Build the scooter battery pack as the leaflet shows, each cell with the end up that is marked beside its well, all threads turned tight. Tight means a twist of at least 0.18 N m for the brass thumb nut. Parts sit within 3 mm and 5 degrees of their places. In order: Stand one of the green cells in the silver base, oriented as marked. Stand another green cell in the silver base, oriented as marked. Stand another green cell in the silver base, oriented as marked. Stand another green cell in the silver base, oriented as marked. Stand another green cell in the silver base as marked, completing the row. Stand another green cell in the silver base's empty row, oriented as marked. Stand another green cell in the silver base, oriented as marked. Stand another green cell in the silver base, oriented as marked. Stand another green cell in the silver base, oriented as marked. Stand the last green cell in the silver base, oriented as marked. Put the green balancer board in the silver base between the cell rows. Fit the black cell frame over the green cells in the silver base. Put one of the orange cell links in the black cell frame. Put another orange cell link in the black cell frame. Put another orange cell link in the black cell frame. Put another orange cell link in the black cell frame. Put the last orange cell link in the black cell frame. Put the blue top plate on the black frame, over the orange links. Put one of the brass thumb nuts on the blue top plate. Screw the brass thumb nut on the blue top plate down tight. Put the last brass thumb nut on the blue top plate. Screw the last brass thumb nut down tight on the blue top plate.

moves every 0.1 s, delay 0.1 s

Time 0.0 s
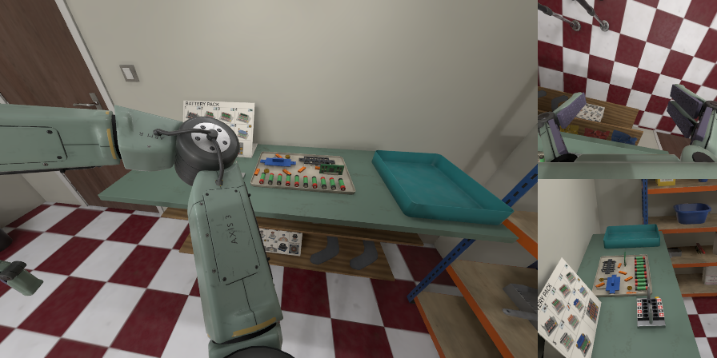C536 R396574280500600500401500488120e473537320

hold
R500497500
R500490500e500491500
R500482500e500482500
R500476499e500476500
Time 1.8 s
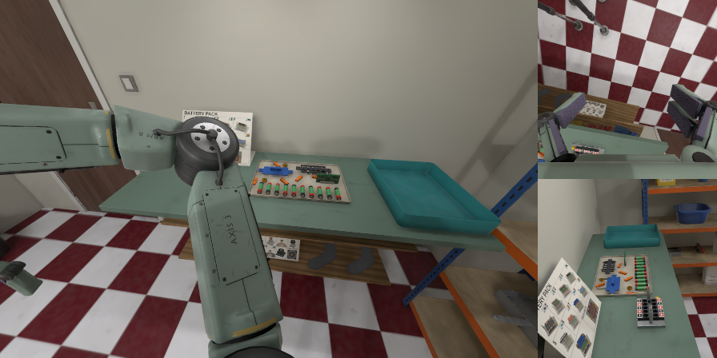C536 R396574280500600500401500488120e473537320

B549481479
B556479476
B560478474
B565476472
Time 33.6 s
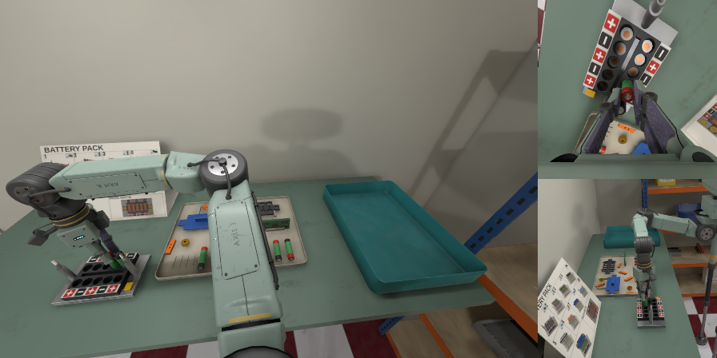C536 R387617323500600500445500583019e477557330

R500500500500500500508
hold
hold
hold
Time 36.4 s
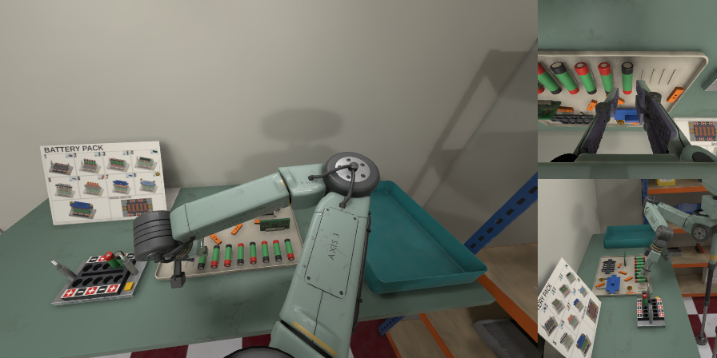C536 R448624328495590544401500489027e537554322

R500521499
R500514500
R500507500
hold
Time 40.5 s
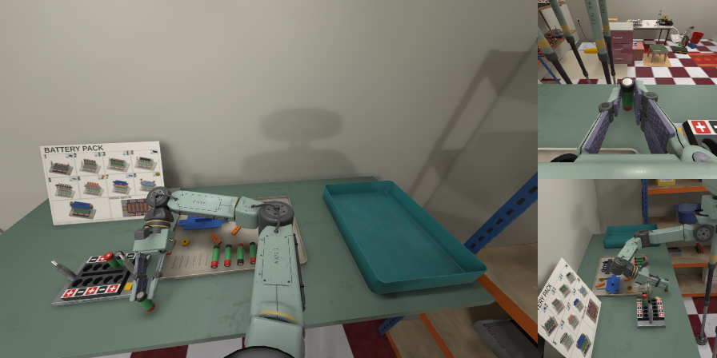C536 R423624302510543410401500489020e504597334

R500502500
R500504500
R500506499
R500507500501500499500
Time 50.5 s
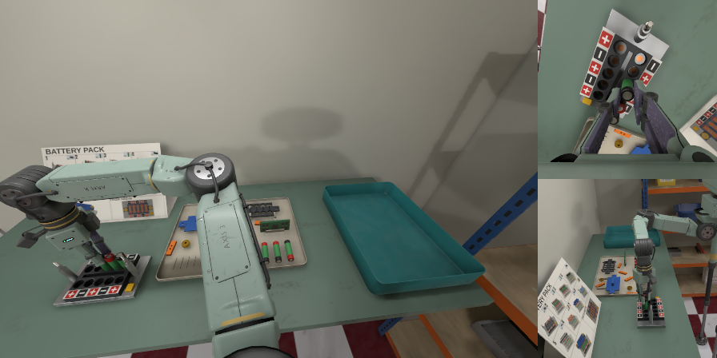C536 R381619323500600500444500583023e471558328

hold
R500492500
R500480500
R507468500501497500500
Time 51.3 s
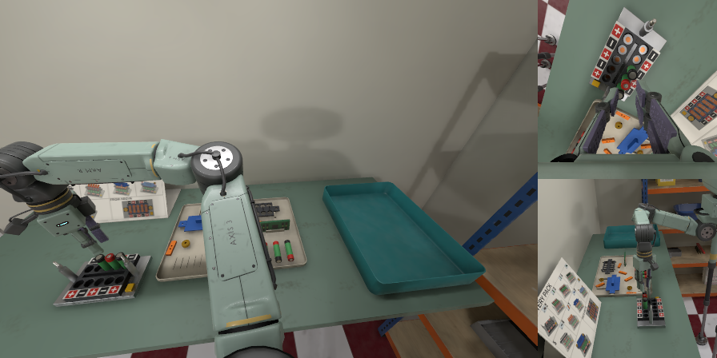C536 R388604323502600503436499577028e477551327

R556510506505477495500
R556511505505477495500
R556511505505478496500
R556511505505478496500
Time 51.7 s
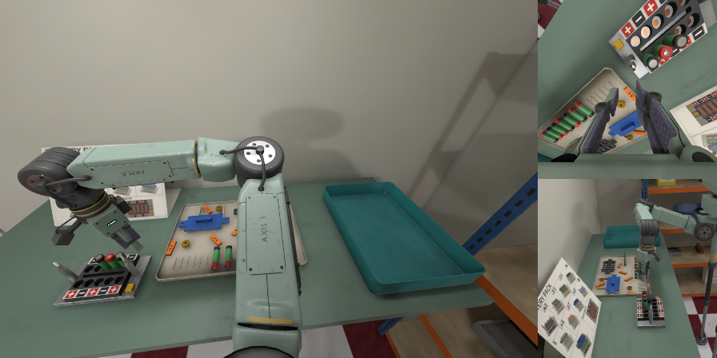C536 R411607325506599511415499552028e497550330

R557511505506477496500
R556510505506477497500
R555510505506477498500
R556511506506477498500
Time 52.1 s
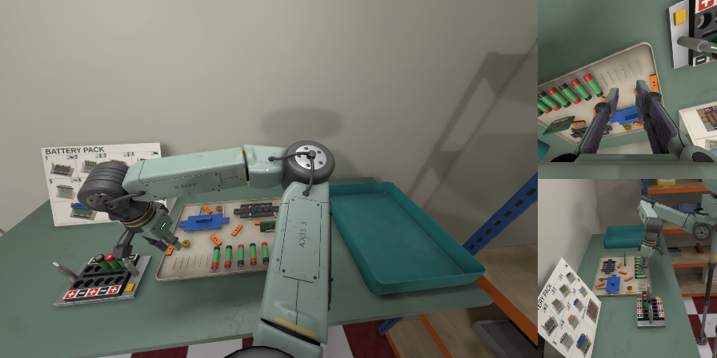C536 R434611327504598522402499522028e521552327

R555511505506478499500
R540514503505484500500
R521519502503491500500
R507517501
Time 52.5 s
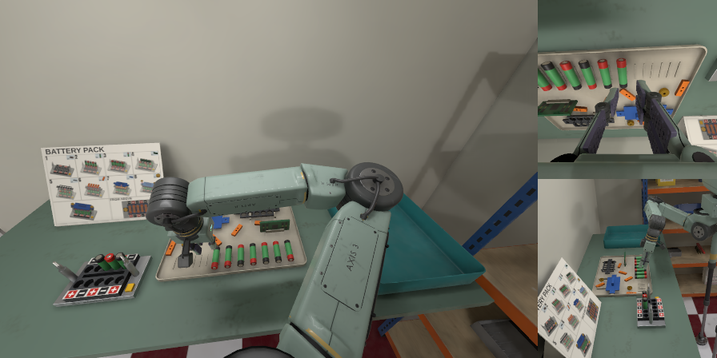C536 R456616329497595531400499492028e548559317

R501508500
hold
hold
hold
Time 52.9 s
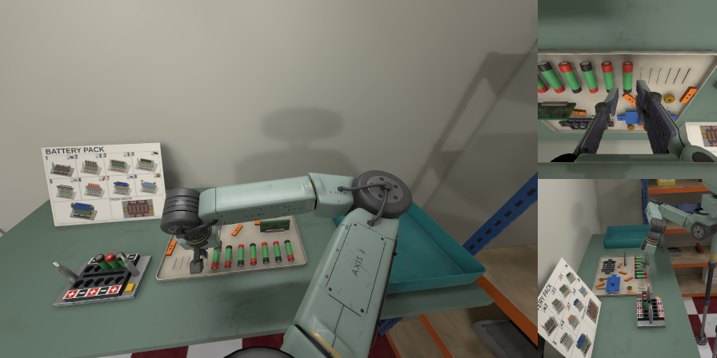C536 R458621330496595531401500489028e550561316

hold
hold
R500500501
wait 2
R500503500
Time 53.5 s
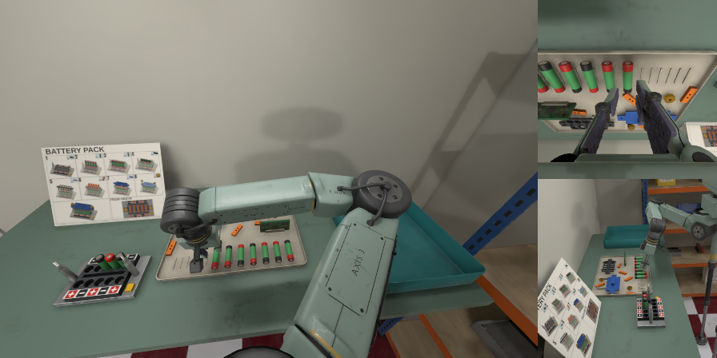C536 R458621330496595531401500489028e550561316

R500506500503500500500
R500508499507500500500
R500512498509500501500
R499516498509500501500
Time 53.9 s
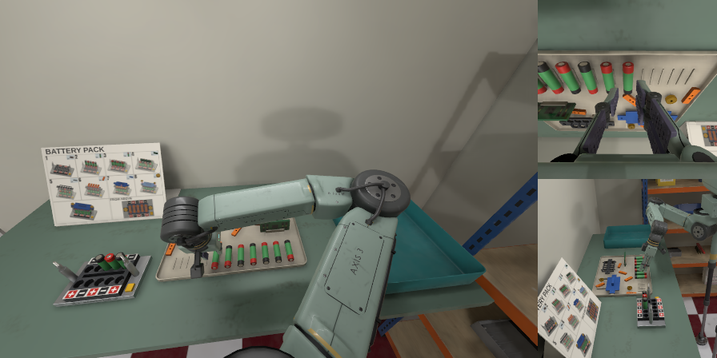C536 R458623330496593537401500489028e550561316

R499521499506500501500e497510503
R500523500
R501520500
R500512500
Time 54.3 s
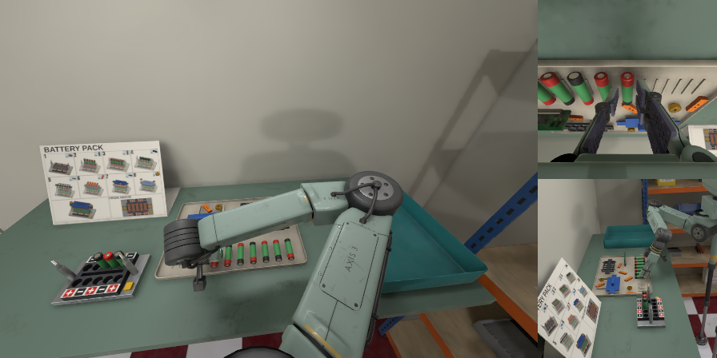C536 R458630329495590544401500489028e549562317

R499507499
hold
R500501500
hold
R500501500500500500472
hold
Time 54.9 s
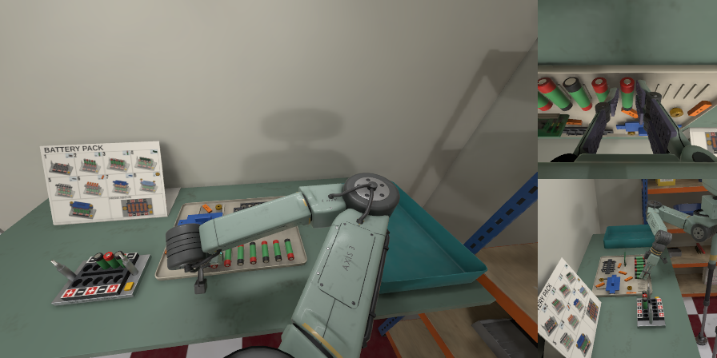C536 R457633329495590544401500489028e548564318

hold
hold
hold
hold
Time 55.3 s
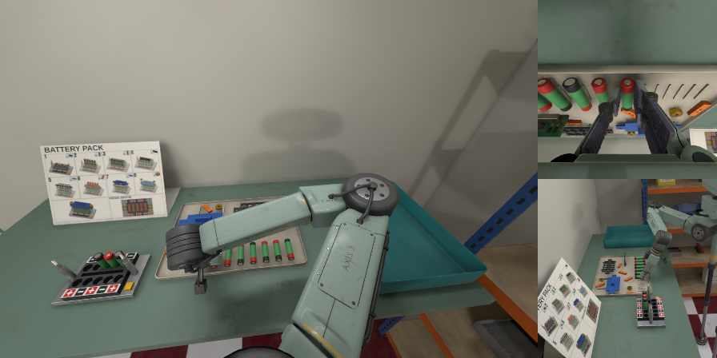C536 R457633329495590544401499490020e548564318

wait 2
R501499501
R501488501
R499475500499500499500
R493470494490500499500
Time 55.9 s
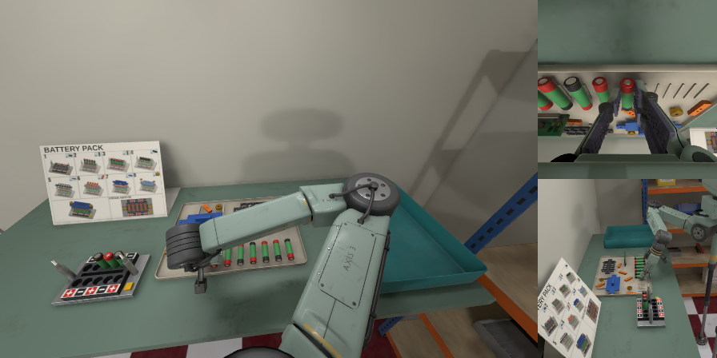C536 R457631329495590544401500489020e549563317

R485470489481500498500
R480478486475500497500
R478485483472500497500
R477489482471500497500
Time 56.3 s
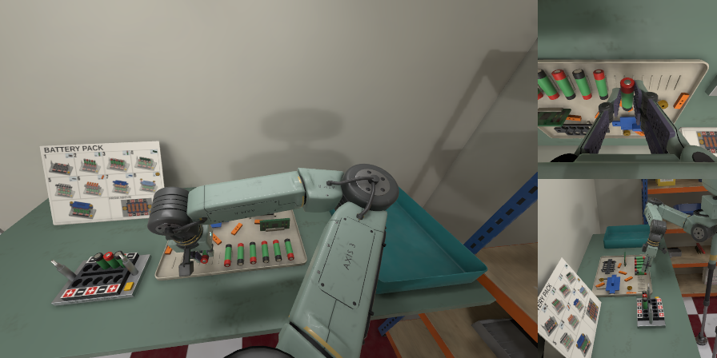C536 R453619326498597523401500490020e544559319

R478490482472500497500
R477491482471500497500
R478491483472500497500
R478490483472500497500
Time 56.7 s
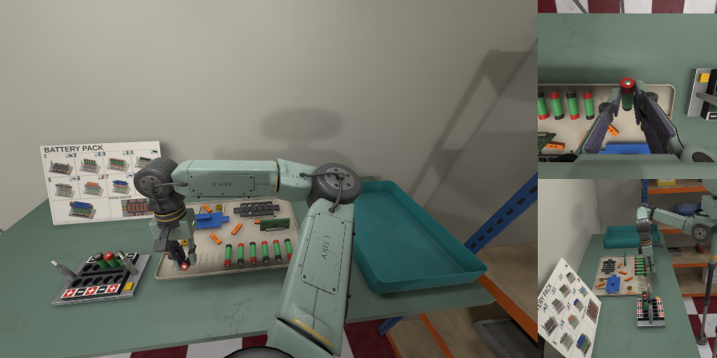C536 R443615318502598481401500490020e532564327

R478489483471500497500
R478490483471500497500
R479492483472500498500
R479497483473500497500
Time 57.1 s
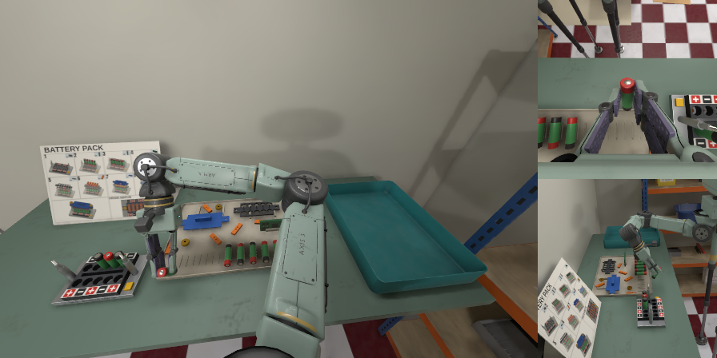C536 R434611311506582443401500489020e519573333

R479504484472500497500
R481520486475500497500
R484534488479501498500
R490535492488501499500
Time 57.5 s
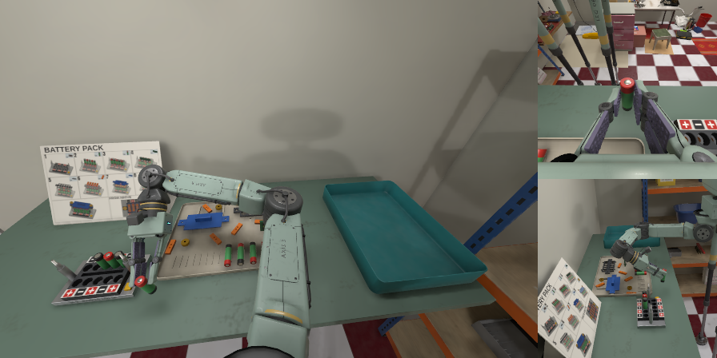C536 R425613304510553416401500489020e507588335

R496529496495500500500e496520497
R500515500e500505499
R500506500500500500500
hold
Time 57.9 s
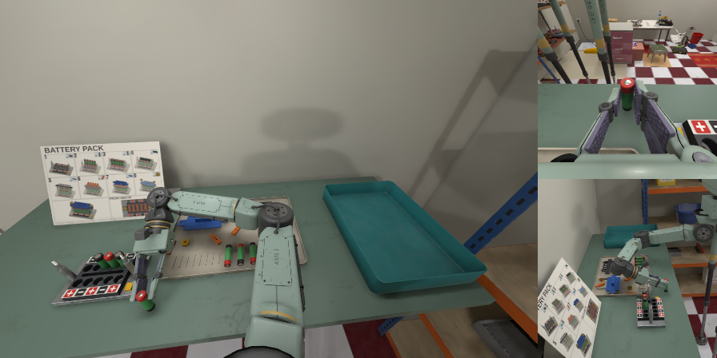C536 R423625302510543410401500489020e504598334

R500499500
hold
hold
R500499500
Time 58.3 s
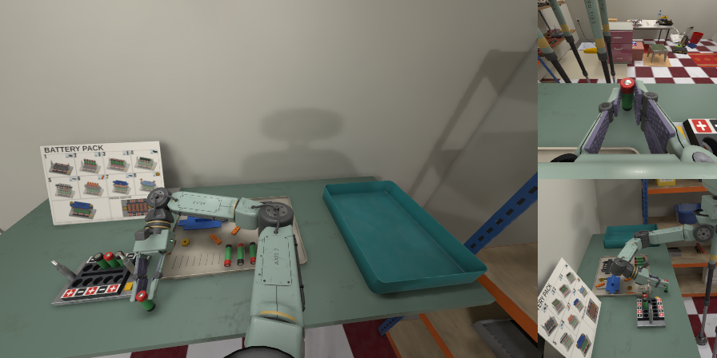C536 R423625302510543410401500489020e504598334

R500497500
hold
hold
hold
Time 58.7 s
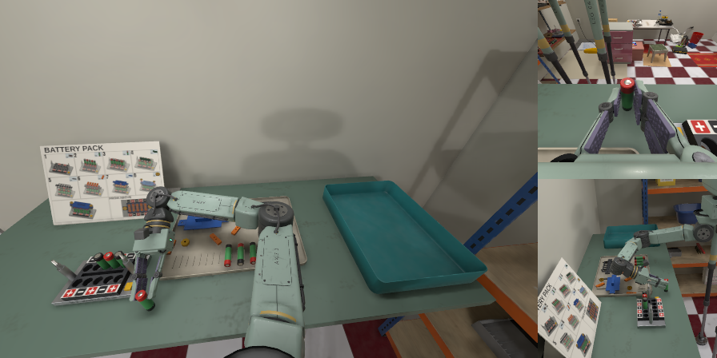C536 R423624302510543410401500489020e504598334

R500503500
R501505499501500500500
R500506499
R500506499501500500500
R500504500
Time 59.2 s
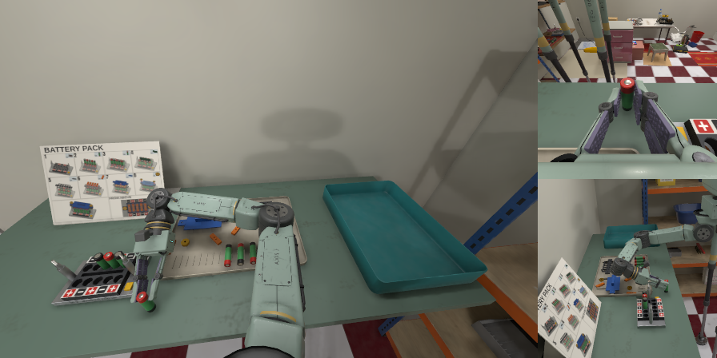C536 R423626302510544411401500489020e504598334

hold
hold
R500500500501500500516
hold
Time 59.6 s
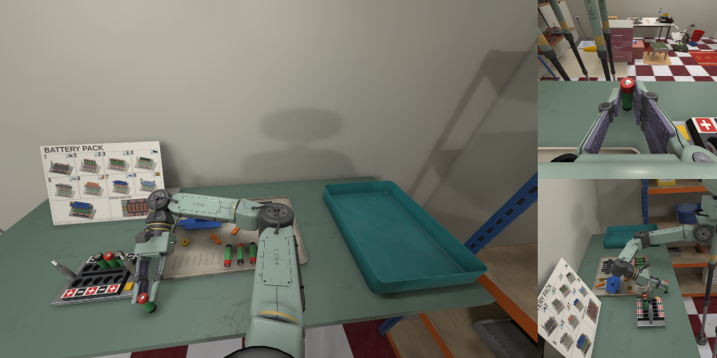C536 R423627302510544411401500489020e504599334

hold
hold
hold
hold
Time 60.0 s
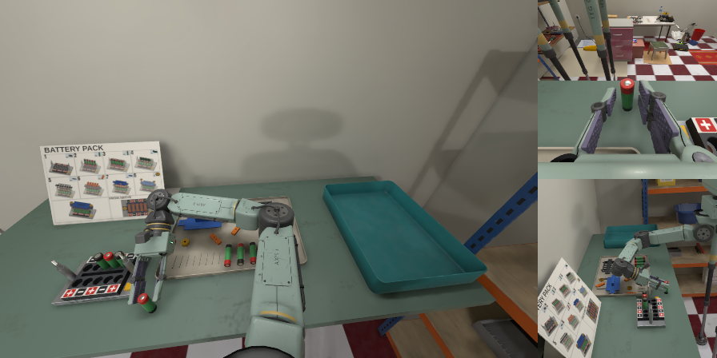C536 R423627302510545411401500489036e505598334

hold
R500499499505500500500
R500499498511500501500
R500498498518500502500
R501497498523500503500
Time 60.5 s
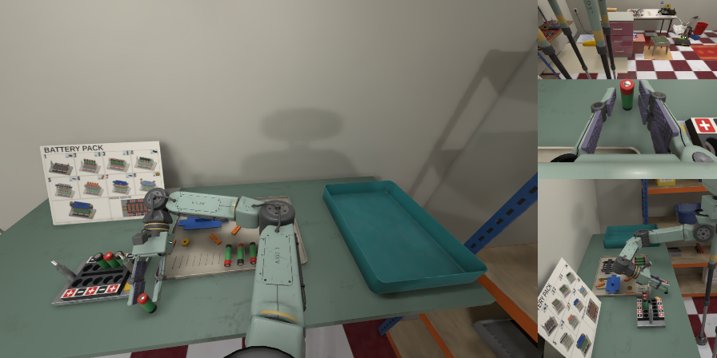C536 R423627301510552415401501489036e505596334

R501496497526500503500e510463501
R500496497526500503500e509461500
R500496497526500503500
R501496497525500503500
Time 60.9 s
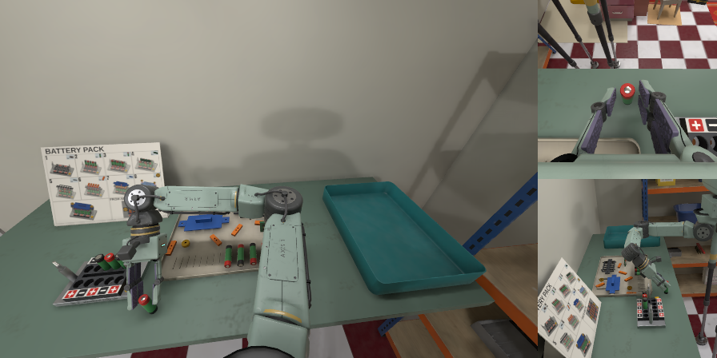C536 R423626300507578438401500489036e509582335

R500494497525500503500
R500495497525500503500
R500496498525500503500
R501496498523500503500
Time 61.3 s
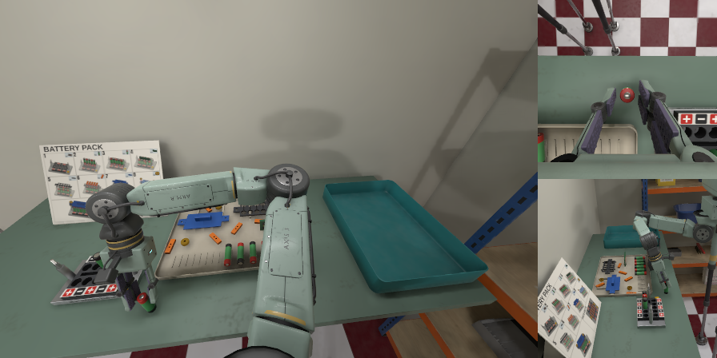C536 R423623299503596471401500489036e510566333

R500496498519500502500
R500497499513500502500
R500499500507500501500
hold
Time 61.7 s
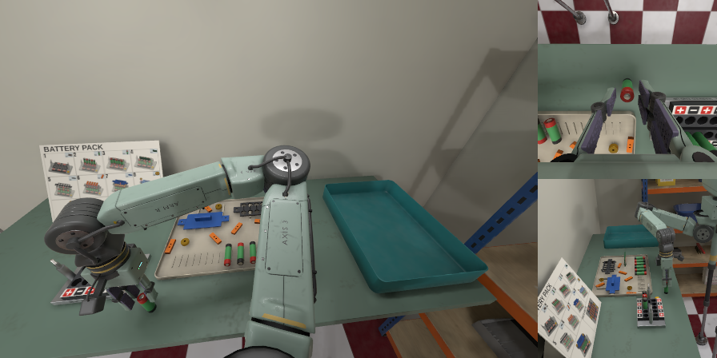C536 R423621298500600498401500489036e508554331

hold
hold
hold
R500500500500500500464
hold
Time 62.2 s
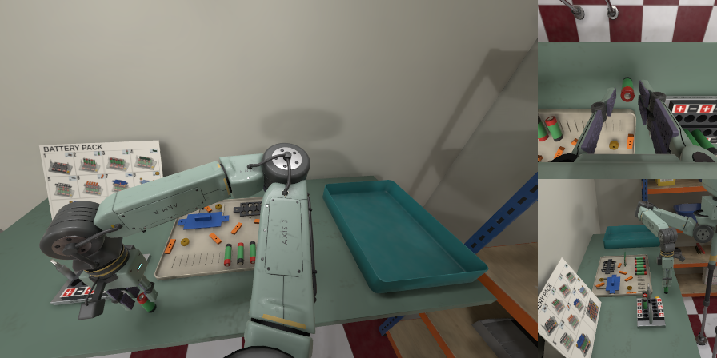C536 R423621298500600500401500489036e508554330

hold
hold
hold
hold
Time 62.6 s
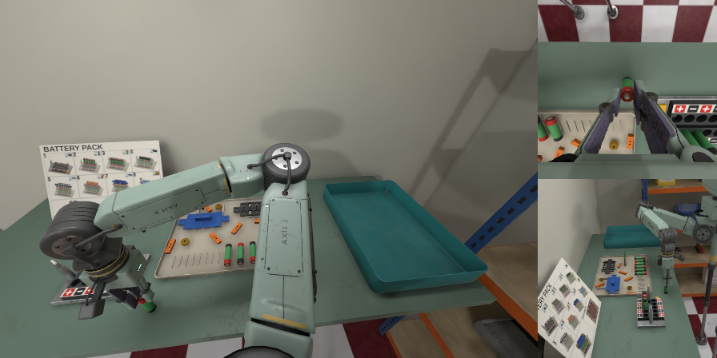C536 R423621298500600500401500489020e508554330

hold
hold
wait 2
R500493500
R500482500
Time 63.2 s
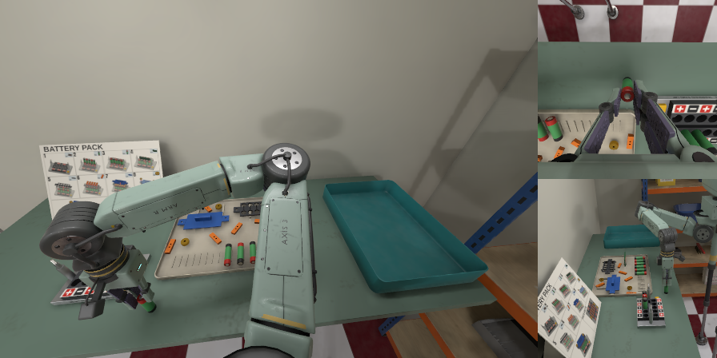C536 R423621298500600500401500489020e508554330

R496470502500502500500
R490458504500506500500e491495501
R481456509500512500500e482494501
R471461514500519500500e474486497
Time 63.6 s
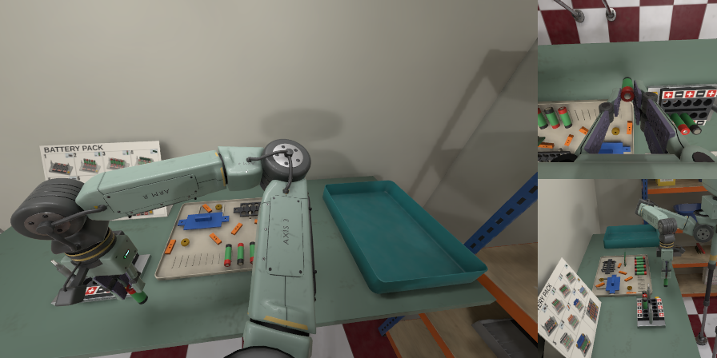C536 R421608300499600500400499495020e507552330

R463470518500524499500e467484494
R456477521500527500500e460496498
R453484522501529500500e458500498
R453489522501530500500
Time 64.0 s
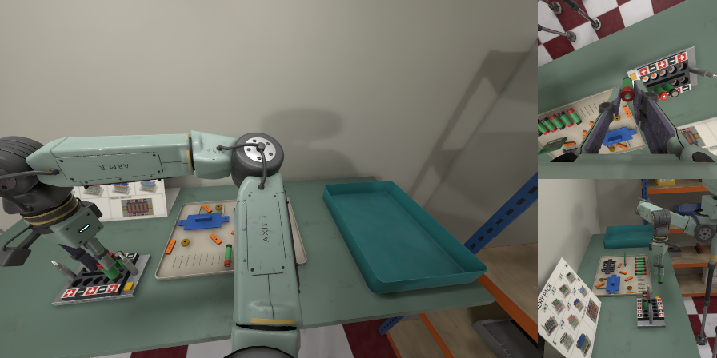C536 R405596307501600499405501530020e493548329

R453489522501530501500
R452489523501530501500
R454496522501529501500
R458510520501527501500
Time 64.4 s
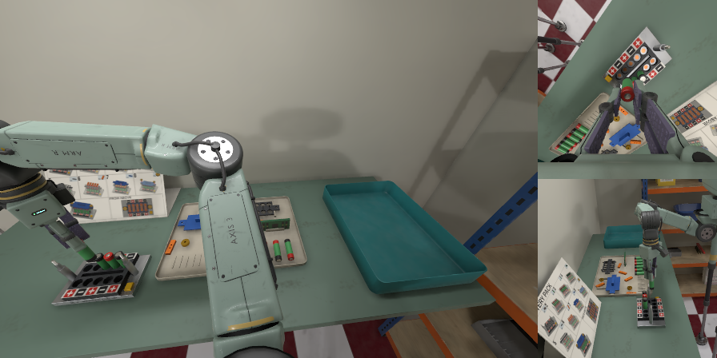C536 R385591317501600499426502568020e475545325

R468527515501520501500
R483542509501511501500
R495545503
R500536501
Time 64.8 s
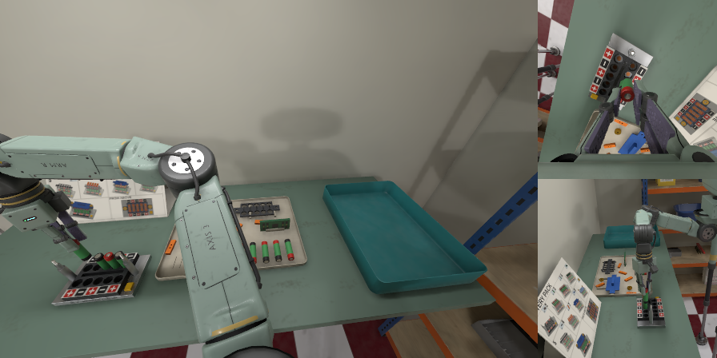C536 R374603322501600500445501583020e463550322

R501521500
R501509500
hold
R500500500
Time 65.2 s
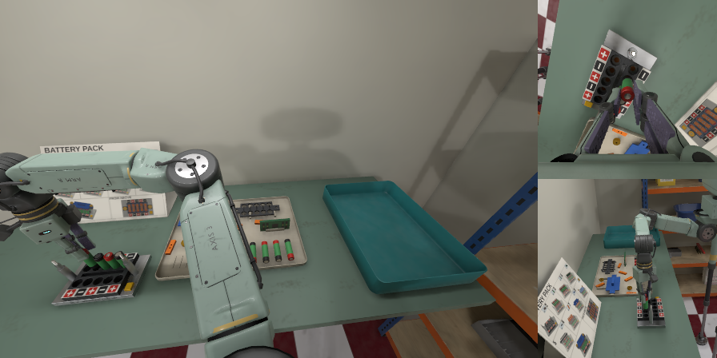C536 R374611322500600500445500583020e464554324

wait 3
R500500500
hold
hold
R500502500
R500504500
R501505500
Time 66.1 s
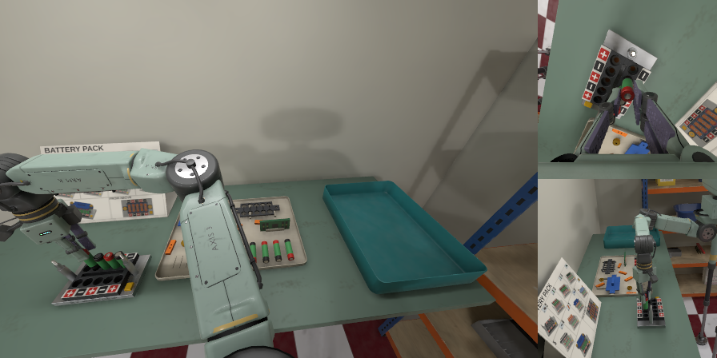C536 R374612322500600500445500583020e464554324

R501506501
R500506501
R500506500
R500505500
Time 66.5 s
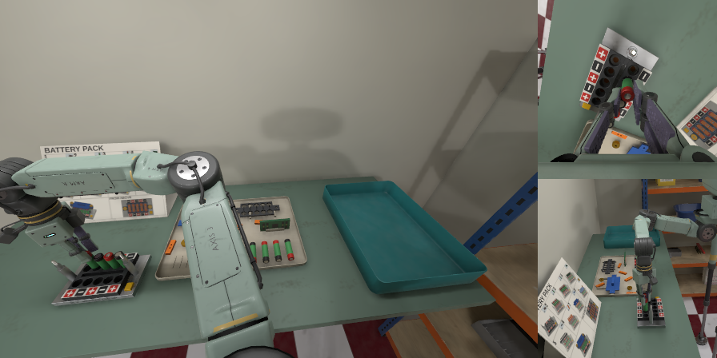C536 R374614322500600500445500583020e464556325

R500505500
R500505500
R500506500
R500506500
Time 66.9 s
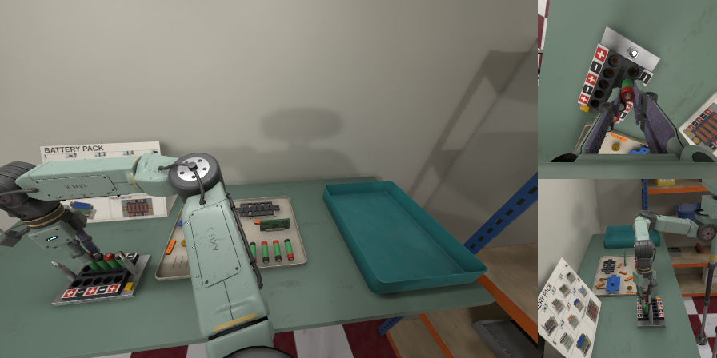C536 R374616322500600500445500583020e464557325

R500504500
hold
hold
R500501500500500500510
R500501500500500500508
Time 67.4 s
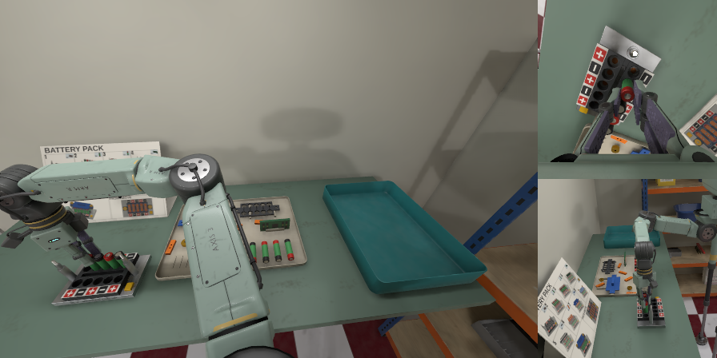C536 R374618322500600500445500583020e464557326

hold
hold
R500496500
R500484500
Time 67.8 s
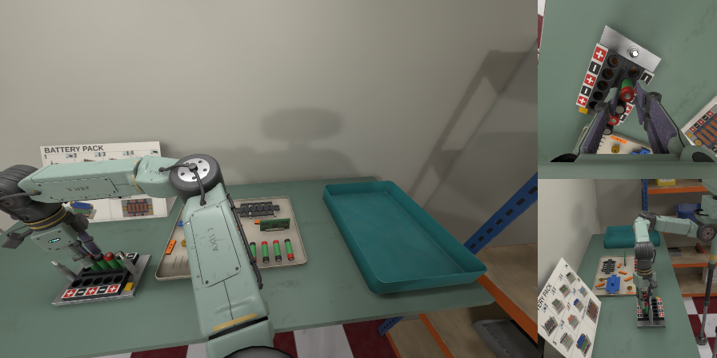C536 R374618322500600500445500583028e464557326

R504472500500499500500
R516463501501495499500
R530466503502491498500
R544480505502487497500
